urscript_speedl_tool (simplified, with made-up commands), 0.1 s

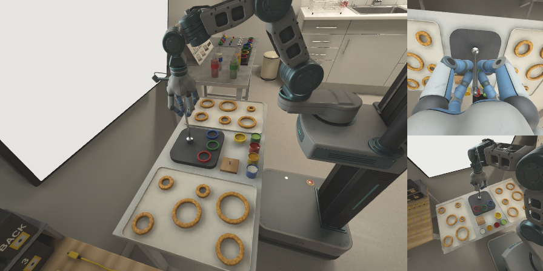R -99 427 619, 0 100 0, 84 0 54, 20, tips 0 -20 157, 19 0 158, 0 20 158, -19 0 157. Base. Camera 632, -4 67 74, 100 6 0

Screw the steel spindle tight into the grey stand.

speedl(in_tool([0.003, 0.002, 0.000, -0.01, 0.01, -1.97]), a=5)
rq_move(223)
set_thumb([0.000, 0.000, 0.000])
set_index([0.000, 0.000, 0.000])
set_middle([0.000, 0.000, 0.000])
set_ring([0.000, 0.000, 0.000])
set_base([0.000, 0.000, 0.00])
